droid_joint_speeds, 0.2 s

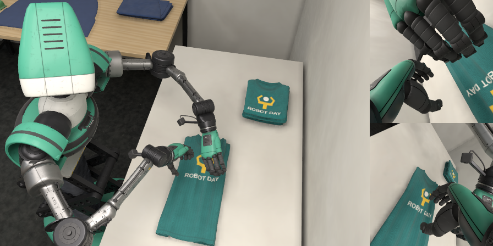R joints 82 50 -72 118 81 -57 -24, 472 -35 142, 30 1 -95, 10 99 4, 57, tips 15 11 124, 21 83 125, 4 83 126, -13 84 122, -28 85 109. L joints 85 32 -74 89 84 -50 -48, 606 -6 142, 48 -5 -88, 1 100 -6, 57, tips 15 -11 124, 21 -83 125, 4 -83 126, -13 -84 122, -27 -85 109. Torso joints 214. Base. Camera 656 -787 1268, -14 64 -75, 98 21 0

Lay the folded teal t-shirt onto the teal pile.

[-0.32, -0.07, 0.47, 0.13, -0.21, -0.29, 0.05, 0.40, 0.000, 0.000, 0.000, 0.000, 0.000, 0.000, 0.000, 0.000, 0.000, 0.000, 0.000, 0.000, 0.000, 0.000, 0.000, -0.30, -0.07, 0.55, 0.15, -0.39, -0.37, 0.05, 0.40, 0.000, 0.000, 0.000, 0.000, 0.000, 0.000, 0.000, 0.000, 0.000, 0.000, 0.000, 0.000, 0.000, 0.000, 0.000, -0.095, 0.000, 0.000, 0.00]
